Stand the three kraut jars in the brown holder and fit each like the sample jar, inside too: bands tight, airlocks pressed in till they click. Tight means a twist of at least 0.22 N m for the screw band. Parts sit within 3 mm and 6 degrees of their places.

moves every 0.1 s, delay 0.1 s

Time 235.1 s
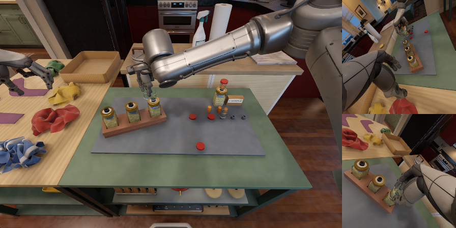C546 R469590369500600501446499584025t515530634i526570635m506571635r489546560e570520329 L381574351500600500415500447067t512491634i525407636m507407635r489457571e348536255 E500546

R448504493501484501500t500521494
R448504493500485501500t500520494
R448504493500485501500t500520494e455510501
R449504492501485502500t500521494e455510499
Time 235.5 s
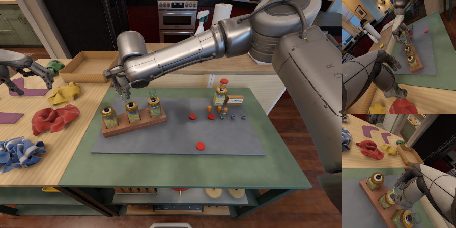C546 R446592366500600500428500570025t515530634i526570635m506571635r489546560e551523330 L381574351500600500415500447067t512491634i525407636m507407635r489457571e348536255 E500546

R452505493501486502500t500521494
R461505494501488501500t500521494
R473504496501492501500t500521493
R485502498501495501500t500521493
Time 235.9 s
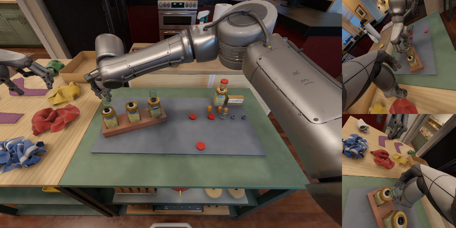C546 R429595364499600500417499556025t515530634i526570635m506571635r489546560e537527329 L381574351500600500415500447067t512491634i525407636m507407635r489457571e349536255 E500546

R495500499t500521493
Rt500520494
Rt500520494
Rt500520494
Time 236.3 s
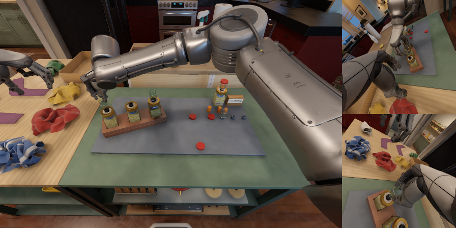C546 R427595364499600501416498554025t515530634i526570635m506571635r489546560e536528329 L381574351500600500415500447067t512491634i525407636m507407635r489457571e349536255 E500546

R501502499500500501500t500521494
R501507500500500502500t499521494
R501511501t499521494
R501512500t499521493
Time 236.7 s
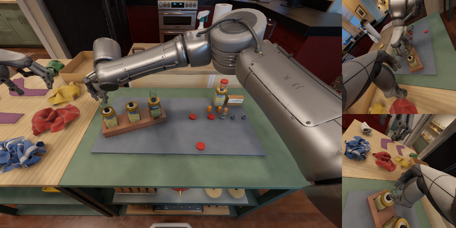C546 R427597364497600501416497554025t515530634i526570635m506571635r489546560e536529329 L381574351500600500415500447067t512491634i525407636m507407635r489457571e349536255 E500546

R501512499t499521493
R501512499t499521493e495507500
R502511499t499520494
R502508499t499520494
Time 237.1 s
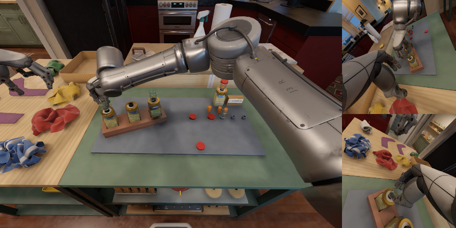C546 R427603364497600501416497554025t515530634i526570635m506571635r489546560e536533330 L381574351500600500415500447067t512491634i525407636m507407635r489457571e349536255 E500546

R501505498t499520494
Rt499520494m500491497
R501502499t499520494
R501499499t499520494
R501497499t499520494
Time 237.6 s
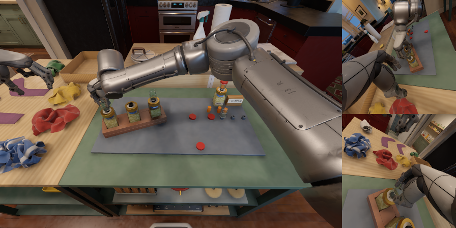C546 R427604365497600501416497555025t515530633i526570635m506571635r489546560e535534330 L381574352500600500415500447067t512491634i525407636m507407635r489457571e349536255 E500546

R502494499t499520494
R502493499t499520493
Rt498520493
Rt498520493
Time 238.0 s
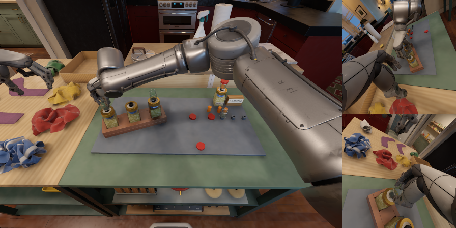C546 R428602364497600501416497554025t515530633i526570635m506571635r489546560e536533330 L381574351500600500415500447067t512491634i525407636m507407635r489457571e349536255 E500546

Rt498520494
Rt498520494
R501499498t499510498i499495499m500495499
R501501498t500500499i500501500m500500501
R501502498t500500499m500501500
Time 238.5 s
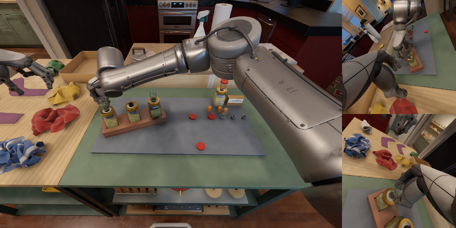C546 R427603364497600501416497554026t515529634i526571635m506572635r489546560e536533330 L381574351500600500415500447067t512491634i525407636m507407635r489457571e349536255 E500546

Rt500500499
Rt500500501i500501500m500501499
Rt500499501i500501500m500501500
Rt499496500i500505500m500505500r500500501
Rt499493500i500509500m500508500r500498505
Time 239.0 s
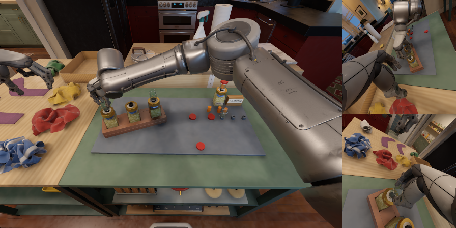C546 R427603364497600501416497554032t515526634i526574635m506575635r489546560e536534330 L381574351500600500415500447067t512491634i525407636m507407635r489457571e349536255 E500546

R501495498r500499506
R502487498i500504500r500499506
R503475499i500501500r500499506
R506463500t500498500i500502500m500502500
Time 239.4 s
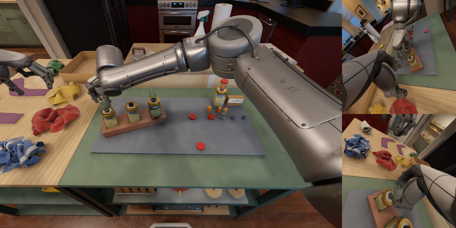C546 R428598364497600501416497554045t514520634i526581635m506581635r489544568e536531329 L381574351500600500415500447067t512491634i525407636m507407635r489457571e349536255 E500546

R517461501t500498500r500499503e513475498
R533468503500499500500e529477500
R547480505500498500500r500500501e541484502
R555491506499498500500
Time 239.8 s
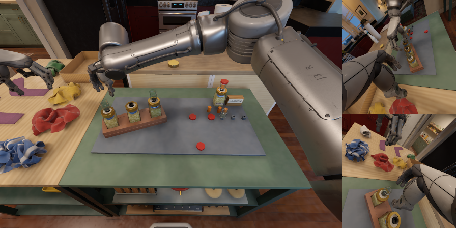C546 R437586366496600502416496554048t513519634i526583635m506583635r489543571e544523329 L381574351500600500415500447067t512491634i525407636m507407635r489457571e349536255 E500546

R556498506499498499500
R556500506499498499500
R556500506499497499500e547498496
R556500506499497499500
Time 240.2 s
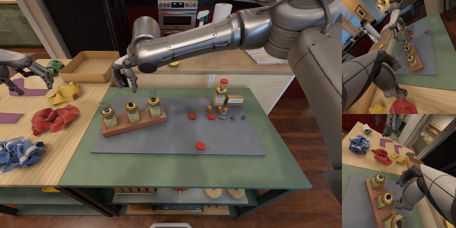C546 R462585369497600501414497551049t513519634i526583635m506583635r489544571e570520329 L381574351500600500415500447067t512491634i525407636m507407635r489457571e348536255 E500546

R556500506
R556500506499498499500
R557502506499497499500e541501488
R556504506e538501487
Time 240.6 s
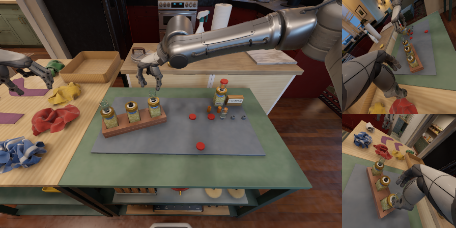C546 R485585372497600501412497548049t513519634i526583635m506583635r489544571e589520324 L381574351500600500415500447067t512491634i525407636m507407635r489457571e348536255 E500546

R555508506500498499500
R554514506500498499500
R552519505499498499500
R551522505499498499500e529514487
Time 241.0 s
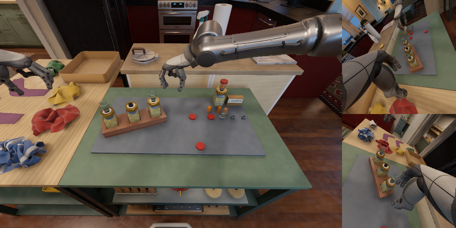C546 R507591374498600500411498545049t513519634i526583635m506583635r489544571e605524318 L381574351500600500415500447067t512491634i525407636m507407635r489457571e348536255 E500546

R550523506500498499500e526512487
R550524506500498500500
R550524505500498500500
R550524505499498499500
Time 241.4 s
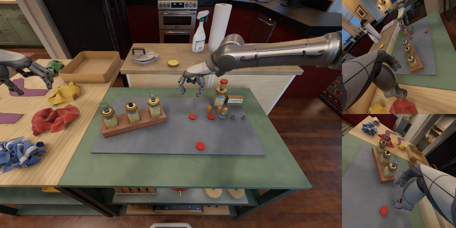C546 R527601377498600500409498542049t513519634i526583635m506583635r489544571e617530312 L380574351500600500415500447067t512491634i525407636m507407635r489457571e348536255 E500546

R550523505
R549524505500498499500e517515488
R549524505e515515489
R549523505500498499500e514516489
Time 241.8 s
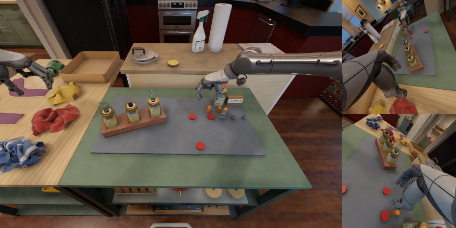C546 R545610379499600500408499540049t513519634i526583635m506583635r489544571e623535307 L380574351500600500415500447067t512491634i525407636m507407635r489457571e348536255 E500546

R549522506500498499500e512518491
R546521505500498500500e509518494
R538519504e506516496
R527513502e503512499
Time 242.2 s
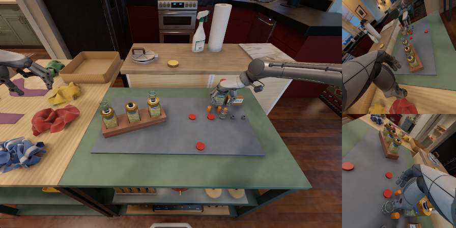C546 R566620382499600500407499537049t513519634i526583635m506583635r489544571e630543302 L380574351500600500415500447067t512491634i525407636m507407635r489457571e348536255 E500546

R516507501500499499500e500507501
hold
hold
hold
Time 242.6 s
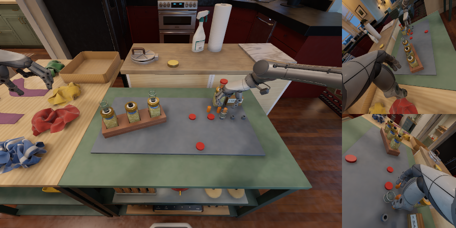C546 R570622383499600500407499537049t513519634i526583635m506583635r489544571e631544301 L380574351500600500415500447067t512491634i525407636m507407635r489457571e348536255 E500546

hold
R500505499
R500511499
R500518499
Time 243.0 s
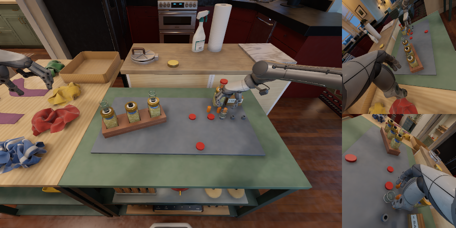C546 R570625383500600500407500537049t513519634i526583635m506583635r489544571e630546302 L380574351500600500415500447067t512491634i525407636m507407635r489457571e348536255 E500546

R500520499t500502500i500498500m500498500
R501519499t500501500i500499500m500499500
R501514499t500506500i500497500m500498500r500500499
R501509498t500501500i500498500r500499500
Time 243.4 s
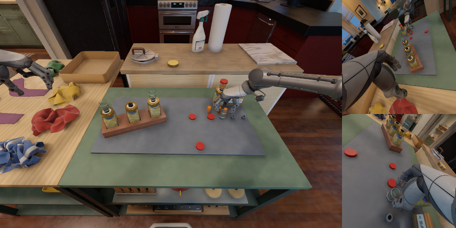C546 R570633383499600499407500537045t514520634i526582635m506582635r489544571e630550302 L380574351500600500415500447067t512491634i525407636m507407635r489457571e348536255 E500546

Rt500503500i500495500m500496500r500500501
Rt501505500i500493500m500493500r500500501
R500500499t501509500i500491500m500490500
Rt501509500i500495500m500495500
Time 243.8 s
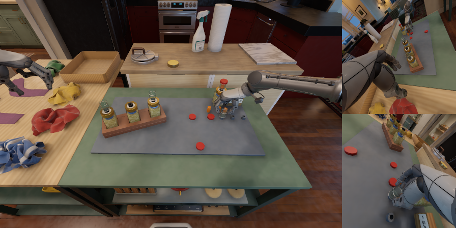C546 R570633383500600500407500537035t514525634i526575636m506576635r489543572e630551302 L380574351500600500415500447067t512491634i525407636m507407635r489457571e348536255 E500546

Rt500503500i500495500m500495500
Rt500503499i499497499m500498499r500500499
Rt501512497i499493498m500494498r500500497
Rt502521494i498490497m500491497
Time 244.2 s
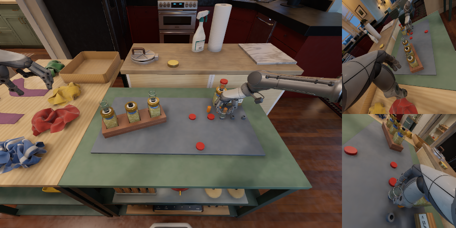C546 R570634383500600500407500537026t515528634i526571635m506571635r489543571e630551303 L380574351500600500415500447067t512491634i525407636m507407635r489457571e348536255 E500546

Rt502521494m500491497r500500497
R500495499t502522494i498488497m500490497r500500497
R500489499t502521493m500490496r500500497
R501482499t502521493r500500497e499489501
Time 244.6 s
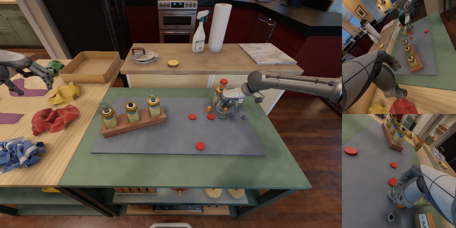C546 R570633383500600500407500537025t515530634i525571635m507570635r489543567e630551302 L380574351500600500415500447067t512491634i525407636m507407635r489457571e348536255 E500546

R501478499t501521494r500500497
R500476499t501520494r500501497
R500478499t501520495i499489497r500501497
R501484499t501519495m500491497
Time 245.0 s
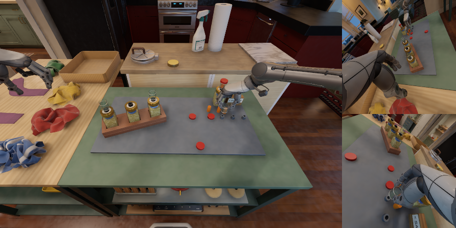C546 R570623383500600500407500537024t515530634i525570635m507570635r489544563e630545301 L380574351500600500415500447067t512491634i525407636m507407635r489457571e348536255 E500546

R501491499t501518495i499490497m500492497r500501498
Rt501517495i498491497
Rt501516495m499493497r500501499
Rt501516496i499492498r499502499
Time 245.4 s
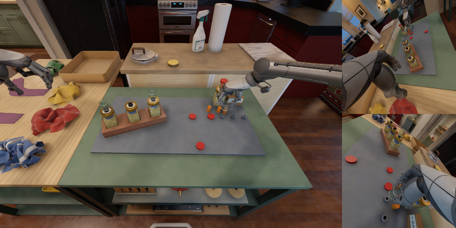C546 R570620383500600500407500537025t515529634i526570635m507570635r489545561e631543301 L380574351500600500415500447067t512491634i525407636m507407635r489457571e348536255 E500546

R496498499500501500500t501517496m500493498
R489494498t501519494i499490497m500492497
R477489497500501500500t501519494
R463483496500502500500t501518495i498491497m500492497e489487510
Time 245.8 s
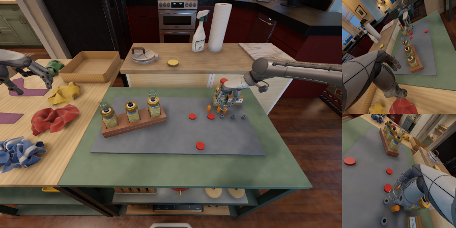C546 R565618382500600499407500538024t515530634i526570635m506570635r488547560e630542302 L380574351500600500415500447067t512491634i525407636m507407635r489457571e348536255 E500546

R454478496501502501500t501517495e485484514
R449476495501502501500t501518495
R448476494500503501500t501518495
R447475494500503501500t501519494i498490497
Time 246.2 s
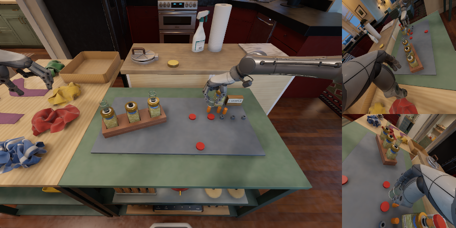C546 R545610381499600500409499541024t515530634i526570635m507570635r488547560e623535308 L380574351500600500415500447067t512491634i525407636m507407635r489457571e348536255 E500546

R448476495500502501500t501519494e475485518
R448476495501502501500t501519494e473484518
R448476495501503501500t501519494m500491497e471485518
R448475494t501520494e471488517
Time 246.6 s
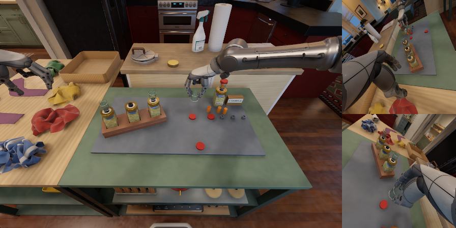C546 R522600379498600500411499545024t515530634i526570635m507570635r488547560e613528315 L380574351500600500415500447067t512491634i525407636m507407635r489457571e348536255 E500546

R448476494500502502500t501520494e468488517
R448476494500503502500t501520494
R449475495t501519494
R448475495501502501500t501519494
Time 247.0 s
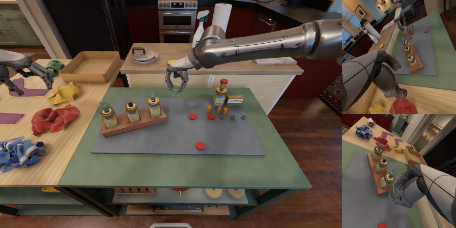C546 R500590377497600500412498548024t515530634i526570635m507570635r488547560e599523321 L380574351500600500415500447067t512491634i525407636m507407635r489457571e348536255 E500546

R448479495501503501500t501519494e459490514
R446484494501503501500t501519494e456491513
R446494494501503501500t501519494e454497513
R446507494501503502500t501519494e452507514
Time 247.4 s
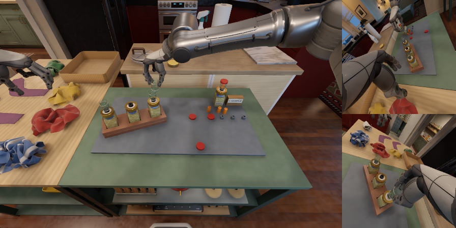C546 R480584376497600500414497551024t515530634i526570635m507570635r488547560e586519325 L381574351500600500415500447067t512491634i525407636m507407635r489457571e348536255 E500546

R449517495t501520494e455515513
R454523495500502502500t501520494e457519511
R463523496501502501500t501520494
R474518497501502501500t501520494
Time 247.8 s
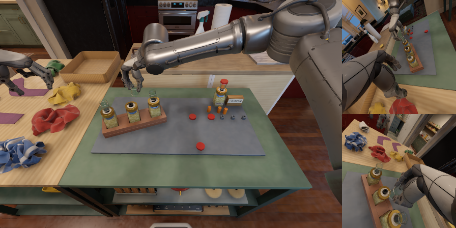C546 R459591374495600500416496554024t515530634i526570635m507571635r488547560e567523330 L381574351500600500415500447067t512491634i525407636m507407635r489457571e349536255 E500546

R486510498t501519494
R496504498t501519494
Rt501519494
Rt501520494
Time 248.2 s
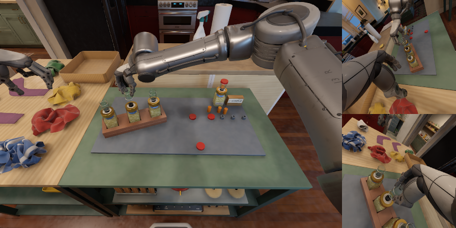C546 R453595374495600501416495555024t515530634i526570635m507571635r488547560e560527332 L381574351500600500415500447067t512491634i525407636m507407635r489457571e348536255 E500546

R501499499t501520494
R500502499501500500500t501520494
R500507499503500500500t501519494
R501512499t501519494
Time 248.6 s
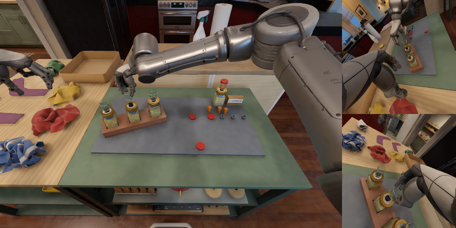C546 R453596374495600503416494555024t515530634i526570635m507571635r488547560e560528332 L381574351500600500415500447067t512491634i525407636m507407635r489457571e349536255 E500546

R501513498t501519494
R501512498501500500500t501520494
R501512499t501520494
R501512499t501520494
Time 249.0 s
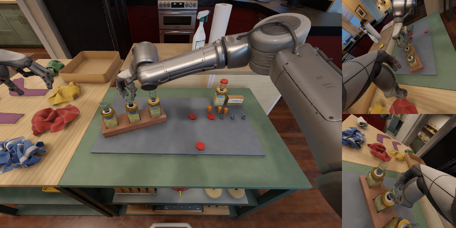C546 R453602374495600504416494554024t515530634i526570635m507571635r488547560e560533333 L381574351500600500415500447067t512491634i525407636m507407635r489457571e348536255 E500546

R501509499t501519494
R501505499t501519494
Rt501520494m499491496
R501503500t501521494m499490496
